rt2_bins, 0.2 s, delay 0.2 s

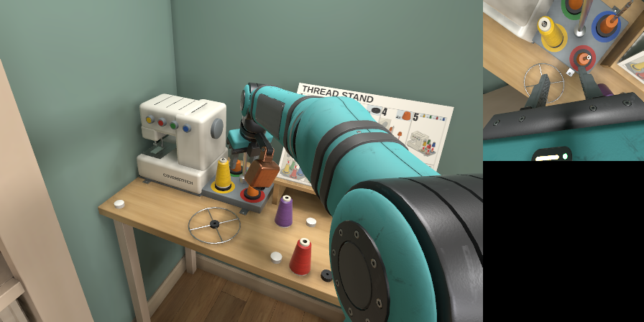R 440 -564 180, 27 -24 -93, -68 -73 0, 51. Base. Camera 164 133 632, 32 -80 -51, -92 -39 4

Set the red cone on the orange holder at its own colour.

0 97 147 120 132 134 127 137 128 128 128
